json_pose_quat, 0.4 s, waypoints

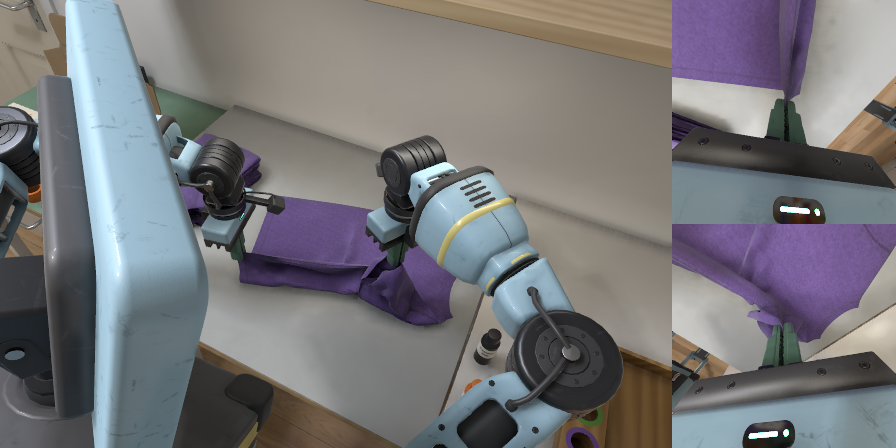R 549 -212 120, 0 0 -100, 82 -57 0, 3. L 482 72 68, 1 0 -100, -99 -12 0, 3. Base. Camera 55 -296 743, 62 25 -74, 39 -92 2
{"right": {"position": [0.549, -0.212, 0.120], "rotation": [0.000, -0.885, -0.466, -0.001], "gripper": 0.003}, "left": {"position": [0.482, 0.072, 0.068], "rotation": [0.000, -0.749, 0.663, -0.004], "gripper": 0.003}, "base": [0.000, 0.000, 0.000]}

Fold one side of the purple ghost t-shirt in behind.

{"right": {"position": [0.485, -0.221, 0.120], "rotation": [0.002, -0.831, -0.557, 0.002], "gripper": 0.000}, "left": {"position": [0.452, 0.072, 0.069], "rotation": [-0.003, -0.749, 0.663, 0.000], "gripper": 0.005}}
